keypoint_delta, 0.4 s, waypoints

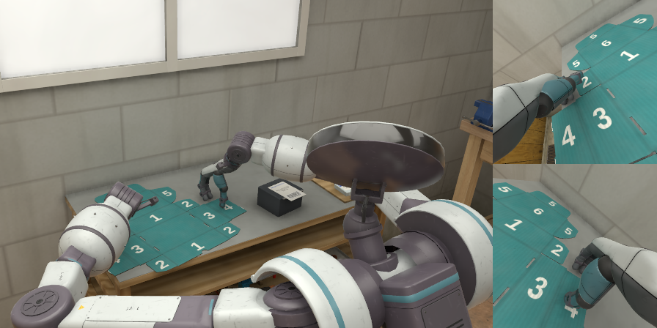R -63 942 1598, 5 100 -7, -71 8 70, 58, tips 21 18 153, 30 96 154, 6 96 154. L -345 960 1292, 6 100 -4, 71 -7 -70, 0, tips 83 -118 98, 33 -101 130, 7 -105 136. Base. Camera 1784, 2 45 89, 100 -5 0

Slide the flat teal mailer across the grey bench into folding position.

R522509474505498491504502503t500500500i500503501m500504501 L510503488500500498501500500t500500500i500500500m500500502 B500500500
